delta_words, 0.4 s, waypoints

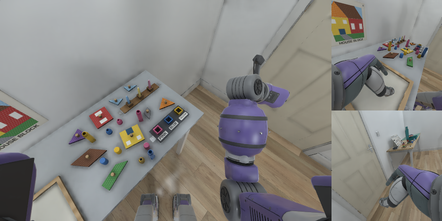R 381 399 327, 38 64 66, 87 0 -50, 26, tips 15 18 124, 15 75 126, 6 44 75, -10 40 66. L -387 521 -112, 63 77 9, 16 -1 -99, 26, tips 15 -18 125, 15 -75 126, 7 -44 74, -10 -40 66. Base. Head 0 59. Camera 590, 0 86 52, 100 0 0

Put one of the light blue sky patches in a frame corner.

R right 0 close 1t500500500i500500500m499500500r500500500 L right 37 up 27 away 139 tipaway 1 ccw 8 close 1t500500500m500500500r500500500 B500500500
